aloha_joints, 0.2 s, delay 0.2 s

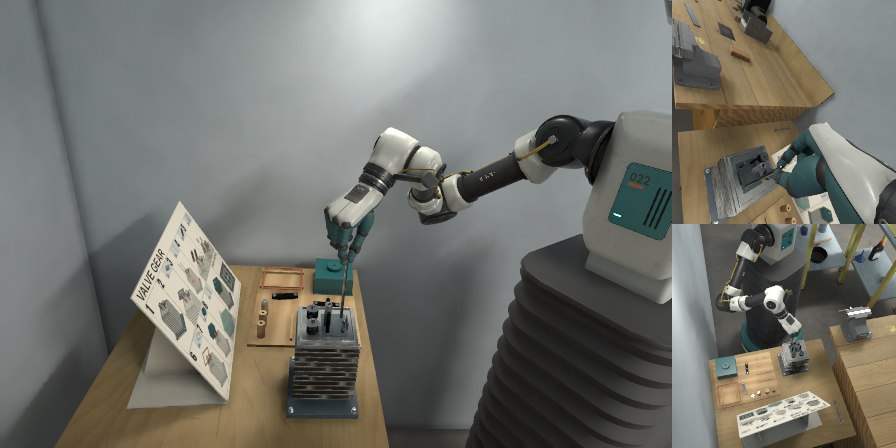R joints 10 48 134 45 -88 23, 438 -308 305, 8 1 -100, 98 18 8, 0, tips 16 39 124, 16 55 125, 7 45 63, -10 43 56, -22 42 51. Torso joints 401. Base. Camera 855 230 698, -52 -73 -43, -83 55 8
[0.181, 0.834, 2.337, 0.779, -1.531, 0.399, 0.00, 0.016, 0.039, 0.124, 0.016, 0.055, 0.125, 0.007, 0.045, 0.063, -0.010, 0.043, 0.056, -0.022, 0.042, 0.051, 0.401, 0.000, 0.000, 0.000]

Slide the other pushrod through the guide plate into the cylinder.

[0.153, 0.815, 2.337, 0.746, -1.515, 0.383, 0.00, 0.018, 0.050, 0.121, 0.018, 0.044, 0.122, 0.006, 0.045, 0.063, -0.011, 0.043, 0.056, -0.021, 0.041, 0.051, 0.401, 0.000, 0.000, 0.000]
